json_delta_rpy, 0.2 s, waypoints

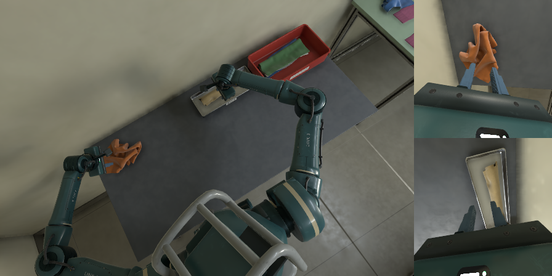R 580 -284 158, 21 0 -98, 98 0 21, 34. L 579 283 144, 23 -21 -95, -91 29 -28, 34. Base. Camera 124 -43 1133, 30 -8 -95, -50 -86 -9

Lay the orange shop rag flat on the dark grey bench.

{"right": {"position": {"x": 0.0, "y": -0.5, "z": -0.5}, "rotation": {"roll": 0.2, "pitch": -0.8, "yaw": -0.1}}, "left": {"position": {"x": -1.4, "y": 24.5, "z": -6.1}, "rotation": {"roll": -0.2, "pitch": 0.0, "yaw": -0.8}}, "base": {"forward": 0.0, "left": -0.1, "turn_left": 0.0}}
